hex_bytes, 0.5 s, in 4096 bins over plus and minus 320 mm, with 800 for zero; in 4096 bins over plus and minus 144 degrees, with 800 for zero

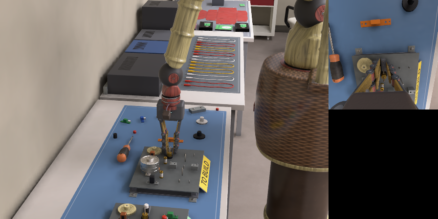R 23 803 1475, 0 100 0, 99 0 -15, 19. Base. Camera 847, 0 41 91, 100 0 0

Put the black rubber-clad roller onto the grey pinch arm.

80180574D800800800DB9800800800
